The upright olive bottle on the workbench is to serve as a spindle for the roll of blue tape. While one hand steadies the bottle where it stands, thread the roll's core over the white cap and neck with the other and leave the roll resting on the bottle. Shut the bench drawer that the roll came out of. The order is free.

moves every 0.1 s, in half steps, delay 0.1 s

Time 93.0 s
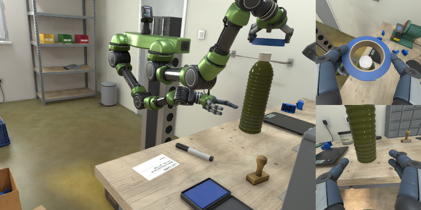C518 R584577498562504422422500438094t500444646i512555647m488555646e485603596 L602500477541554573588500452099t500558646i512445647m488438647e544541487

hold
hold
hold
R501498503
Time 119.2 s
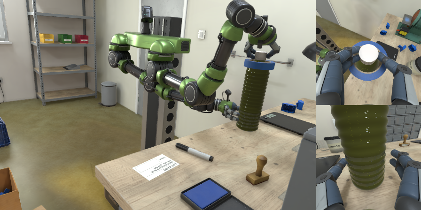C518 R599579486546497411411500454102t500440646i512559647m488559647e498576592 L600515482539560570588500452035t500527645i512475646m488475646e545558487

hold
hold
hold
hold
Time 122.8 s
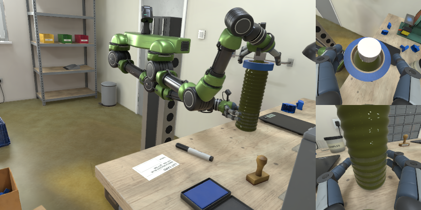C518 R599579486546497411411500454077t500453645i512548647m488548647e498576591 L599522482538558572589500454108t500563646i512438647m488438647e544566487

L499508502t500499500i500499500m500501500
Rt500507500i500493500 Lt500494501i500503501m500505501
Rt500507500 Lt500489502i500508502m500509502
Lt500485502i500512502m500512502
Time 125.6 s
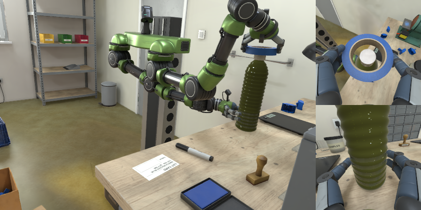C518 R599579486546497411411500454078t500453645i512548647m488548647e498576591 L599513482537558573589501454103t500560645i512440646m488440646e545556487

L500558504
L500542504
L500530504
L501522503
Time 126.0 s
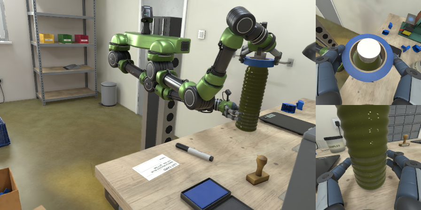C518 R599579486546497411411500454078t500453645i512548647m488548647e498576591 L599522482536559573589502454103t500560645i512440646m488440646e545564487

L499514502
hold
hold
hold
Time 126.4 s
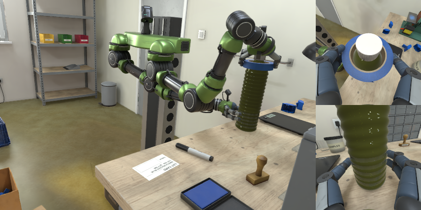C518 R599579486546496411411500454078t500453645i512548647m488548647e498576591 L599524482536559573589502454103t500560645i512440646m488439646e545565488

hold
L500498504
L500500504t500489501i500510501m500510501
Lt500496501i500503501m500503501
Lt500501500i500499500m500499500
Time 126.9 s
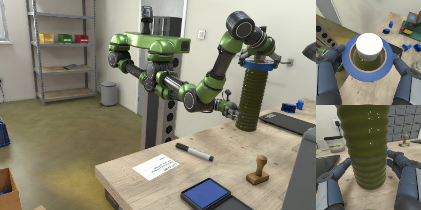C518 R599579486546496411411500454078t500453645i512548647m488548647e498576591 L599524482536559573589502454104t500560645i512440646m488439646e545566488

Lt500502500i500498500m500498500
Lt500503500i500497500m500497500
Lt500504500i500496500m500496500
Lt500511500i500490500m500491500
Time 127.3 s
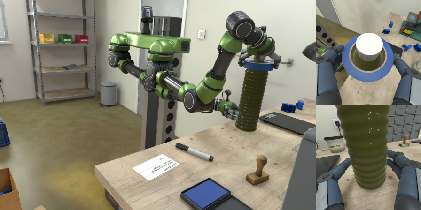C518 R599579486546496411411500454078t500453645i512548647m488548647e498576591 L599524482536559573589502454111t500564645i512436646m488436646e545566488

Lt500509500i500493500
hold
hold
L499496502t500500501m500501501
L499488502
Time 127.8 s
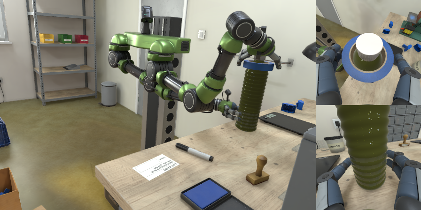C518 R599579486546496411411500454078t500453645i512548647m488548647e498576591 L599524482536559573589502455126t500573645i512429646m488428646e545566488

L499474502
L500454504
L500436504
L500414504501500498500
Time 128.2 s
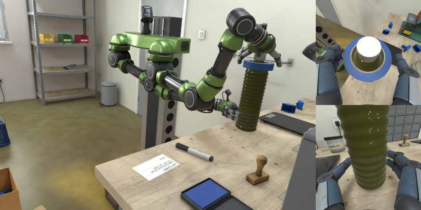C518 R599579486546496411411500454078t500453645i512548647m488548647e498576591 L599519482536559573589502455126t500573646i512429646m488429647e545560487

L499398502
L499390502504500498500
Rt500506500i500495500m500495500 L498390503507500497500
Rt500502500i500498500m500498500 L500404504508500495500
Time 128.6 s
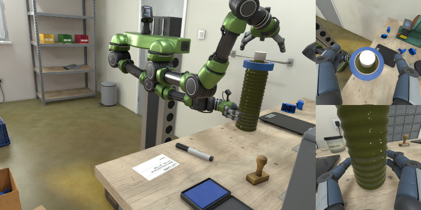C518 R599579486546496411411500454078t500453645i512548647m488548647e498576592 L599503482536557574589502455126t500573646i512429646m488429647e545544487

Rt500499500i500501500m500501500 L500420504508500495500
Rt500498500i500502500m500502500 L500440504
Rt500497500i500504500m500504500 L498458503504502498500
Rt500496500i500504500m500504500 L498474503
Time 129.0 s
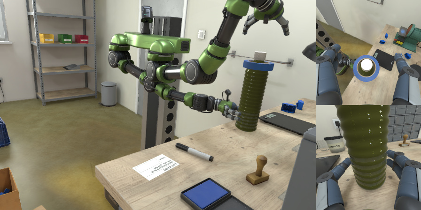C518 R598579486546496411411500454082t500451645i512549647m488550647e498576592 L599491482537554576589502455126t500573646i512429646m488429647e544533488

Rt500488500i500510500m500510500
Rt500490500i500508500m500507500 L501494503
L501498503
Rt500498500
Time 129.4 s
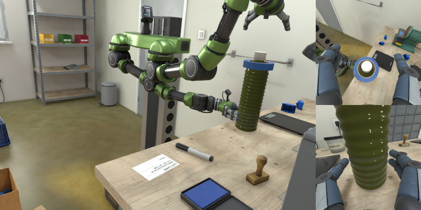C518 R598579486546496411411500454100t500441646i512558647m488558647e498576591 L599489482538553576589502454126t500573646i512429646m488429647e543532489

hold
hold
R492498514500498500500
R482498526500496500500
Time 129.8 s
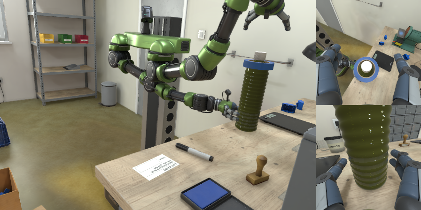C518 R598579487547496412412500453102t500440646i512559647m488558647e498577592 L599489482538553576589502454126t500573646i512429646m488429647e543532489

R462500542502494501500
R443502554502494501500
R426502548502496501500
R417502531
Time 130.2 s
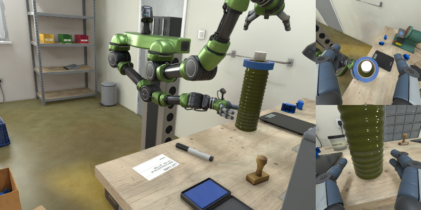C518 R591580493550498413413500450102t500440646i512559647m488558647e492598597 L599489482538553576589502454126t500573646i512429646m488429647e543532489

R418498508500500500500
R429498489500504500500
R448498478500506500500
R469498474500510500500
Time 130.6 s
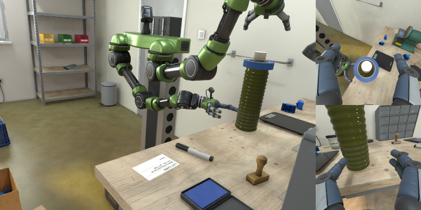C518 R579580493549498413413500451102t500440646i512559647m488558647e485606598 L599489482538553576589502454126t500573646i512429646m488429647e543532489

R489498477500510500500
R503496480500512500500
R512498484500510500500
R514498485498510499500
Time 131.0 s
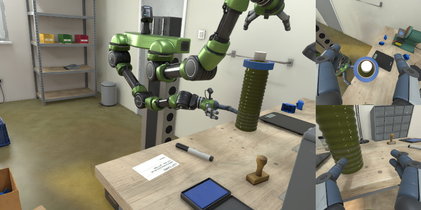C518 R579580489543499410410500457102t500440646i512559647m488558647e486604597 L599489482538553576589502454126t500573646i512429646m488429647e543532489

R514498485498510499500
R514498485500512500500
R516498486500512500500
R516498486500510500500
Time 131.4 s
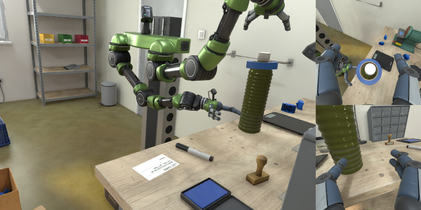C518 R581580486538498407407501462102t500440646i512559647m488558647e489599596 L599489482538553576589502454126t500573646i512429646m488429647e543532489

R516498486500510500500
R514498485500510500500
R512498488500510500500
R508498491500508500500
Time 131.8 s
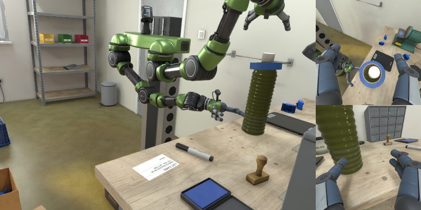C518 R583580483533498405405501467102t500440646i512559647m488558647e492594595 L599489482538553576589502454126t500573646i512429646m488429647e543532489

R505498496
hold
R501498503
hold
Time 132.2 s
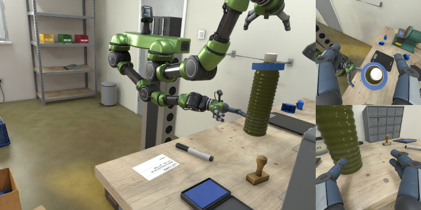C518 R584580482531498405405501469102t500440646i512559647m488558647e493592594 L599489482538553576589502454126t500573646i512429646m488429647e543532489

hold
hold
hold
R497496505
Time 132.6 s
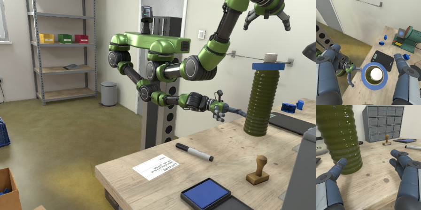C518 R584580482531498405405501469102t500440646i512559647m488558647e493592594 L599489482538553576589502454126t500573646i512429646m488429647e543532489

hold
R497496505
hold
hold
hold
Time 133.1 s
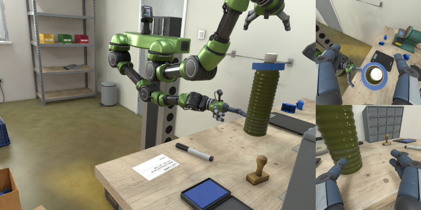C518 R584580482531498405405501469102t500440646i512559647m488558647e493592594 L599489482538553576589502454126t500573646i512429646m488429647e543532489

R493498512
R483500520499498502500
R469502535501496503500
R455504547502496501500
R440506559502494501500
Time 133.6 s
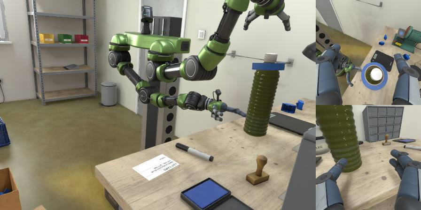C518 R581580485532499405405500468102t500440646i512559647m488558647e490600597 L599489482538553576589502454126t500573646i512429646m488429647e543532489

R433506567500494500500
R434506565500494500500
R441506558500494500500
R457504544
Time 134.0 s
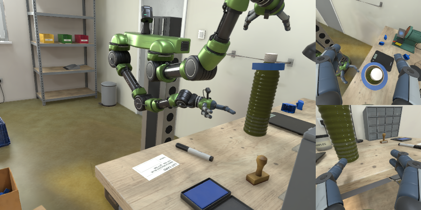C518 R570582496536500407407500464102t500440646i512559647m488558647e482615604 L599489482538553576589502454126t500573646i512429646m488429647e543532489

R469502531500496500500
R483500520
hold
hold
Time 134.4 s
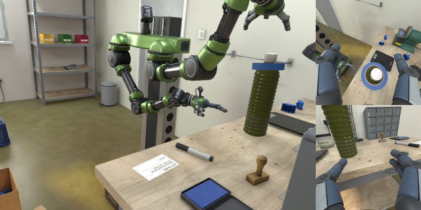C518 R566582500537500407407500463102t500440646i512559647m488558647e479619606 L599489482538553576589502454126t500573646i512429646m488429647e543532489

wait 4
R502500501
hold
hold
hold
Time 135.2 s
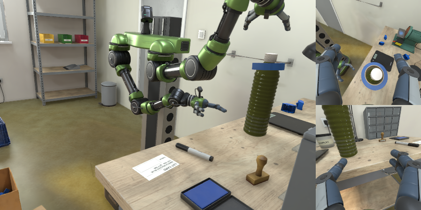C518 R566582500537500407407500463102t500440646i512559647m488558647e479619606 L599489482538553576589502454126t500573646i512429646m488429647e543532489

R499498502
hold
hold
hold
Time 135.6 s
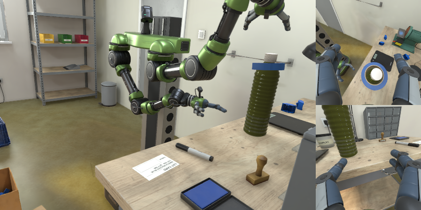C518 R566582500537500407407500463102t500440646i512559647m488558647e479619606 L599489482538553576589502454126t500573646i512429646m488429647e543532489

hold
hold
hold
hold
